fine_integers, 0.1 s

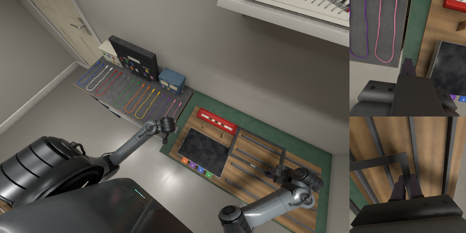R 469 -456 112, 0 -1 -100, -99 -10 0, 17. L 372 163 120, 25 3 -97, 10 -100 0, 0. Base. Camera 205 32 868, 30 21 -93, 58 -82 0
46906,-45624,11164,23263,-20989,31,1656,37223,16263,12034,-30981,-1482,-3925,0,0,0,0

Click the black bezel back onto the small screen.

44063,-41275,11165,23284,-21015,-67,40,37261,16239,12024,-30985,-1481,-3944,0,12,-4,0
